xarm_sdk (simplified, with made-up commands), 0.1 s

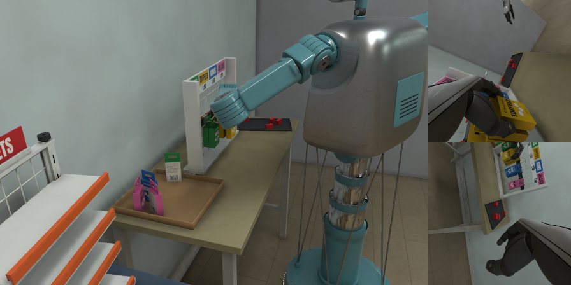R 358 -438 152, 44 -28 -85, 59 80 4, 24, tips 15 20 124, 15 74 126, 6 43 74. L 445 220 173, 39 -2 -92, -42 88 -20, 55, tips 15 -11 125, 24 -81 125, 7 -81 125. Base. Camera -626 1159 703, 72 -57 -40, -63 -78 -4
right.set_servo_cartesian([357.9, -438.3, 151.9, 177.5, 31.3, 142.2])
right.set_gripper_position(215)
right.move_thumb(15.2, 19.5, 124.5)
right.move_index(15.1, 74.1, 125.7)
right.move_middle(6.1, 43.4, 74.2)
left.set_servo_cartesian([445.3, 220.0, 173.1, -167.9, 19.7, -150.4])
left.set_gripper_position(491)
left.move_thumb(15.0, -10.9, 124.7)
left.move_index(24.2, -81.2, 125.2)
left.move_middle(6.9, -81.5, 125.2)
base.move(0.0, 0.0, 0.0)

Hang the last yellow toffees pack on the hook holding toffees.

right.move_thumb(15.7, 19.1, 124.4)
right.move_index(15.1, 74.2, 125.6)
right.move_middle(6.0, 43.3, 74.2)
left.set_servo_cartesian([453.1, 224.3, 172.1, -167.9, 19.8, -150.3])
left.set_gripper_position(361)
left.move_thumb(14.9, -16.6, 124.6)
left.move_index(24.0, -79.0, 125.1)
left.move_middle(6.9, -79.0, 124.9)
